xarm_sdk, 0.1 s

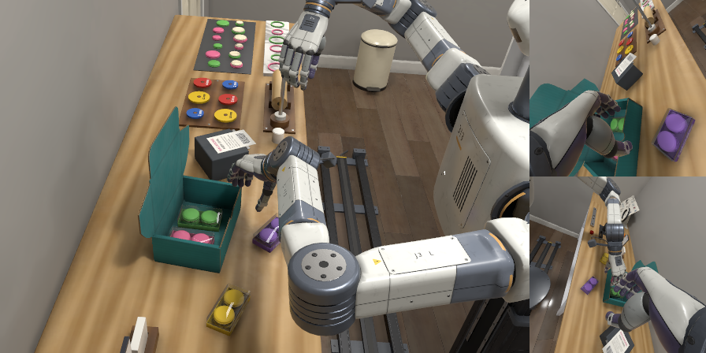R 402 -300 345, 0 0 -100, 43 91 0, 40, tips 15 19 124, 21 75 126, 4 74 125, -13 75 122, -27 77 110. L 505 -136 136, 21 -4 -98, -44 89 -13, 61, tips 15 -9 125, 21 -85 126, 4 -85 125, -13 -85 122, -27 -87 110. Camera 510 754 893, -3 -78 -62, -100 -2 7
right.set_servo_cartesian([402.1, -300.4, 344.6, 179.9, -0.2, 154.8])
right.set_gripper_position(355)
right.move_thumb(15.3, 19.3, 124.3)
right.move_index(20.7, 74.6, 125.6)
right.move_middle(3.7, 74.3, 124.9)
right.move_ring(-12.5, 74.7, 121.9)
right.move_little(-27.1, 76.6, 109.6)
left.set_servo_cartesian([504.9, -136.3, 136.1, -172.4, 10.0, -152.5])
left.set_gripper_position(541)
left.move_thumb(15.0, -8.9, 124.6)
left.move_index(21.1, -84.9, 125.5)
left.move_middle(3.8, -85.1, 125.1)
left.move_ring(-12.7, -85.4, 121.7)
left.move_little(-27.3, -87.3, 109.6)

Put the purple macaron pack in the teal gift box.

right.set_servo_cartesian([402.3, -300.2, 344.6, 179.9, -0.2, 154.9])
right.set_gripper_position(357)
right.move_thumb(15.5, 18.7, 124.5)
right.move_index(20.7, 74.1, 124.8)
right.move_ring(-12.5, 74.9, 121.9)
right.move_little(-27.1, 76.8, 109.6)
left.set_servo_cartesian([473.9, -139.8, 123.5, -172.9, 7.3, -142.4])
left.move_thumb(15.0, -9.1, 124.7)
left.move_index(21.1, -85.1, 125.5)
left.move_middle(3.8, -85.3, 124.9)
left.move_ring(-12.7, -85.2, 121.7)
left.move_little(-28.0, -86.8, 109.4)
